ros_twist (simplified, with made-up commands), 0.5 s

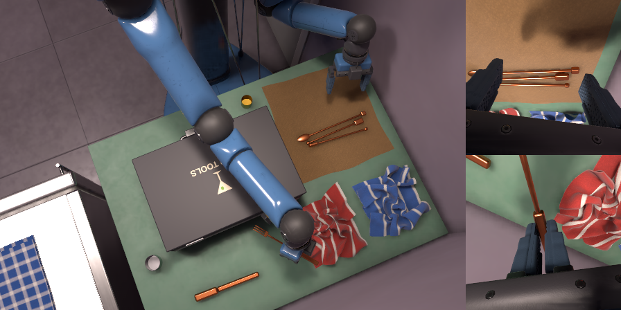R 726 -46 146, 25 3 -97, -63 76 -14, 11. L 337 298 94, 34 -10 -94, 28 96 0, 94. Base. Camera 674 -210 1339, -21 8 -97, 37 93 0

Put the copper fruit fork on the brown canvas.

right_twist: {linear: {x: -0.084, y: 0.113, z: 0.035}, angular: {x: -0.09, y: -0.06, z: 0.62}}
right_gripper: {position: 0.000}
left_twist: {linear: {x: 0.000, y: 0.000, z: 0.000}, angular: {x: 0.00, y: 0.00, z: 0.00}}
left_gripper: {position: 0.094}
cmd_vel: {linear: {x: 0.000, y: 0.000}, angular: {z: 0.000}}
